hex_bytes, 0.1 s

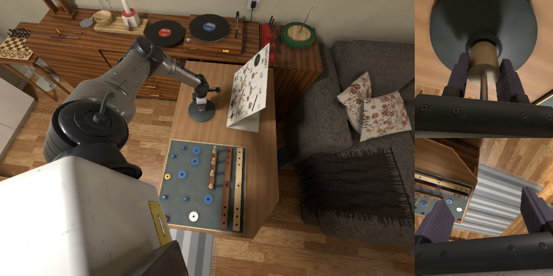R 455 394 -129, 0 100 0, 41 0 -91, 94. L -35 838 562, 0 100 0, 11 0 -99, 39. Base. Head 66 68. Camera 907, 0 92 38, 100 0 0

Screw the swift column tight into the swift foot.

8008008008008008000008008008008007FFAA5B1E800800800800800
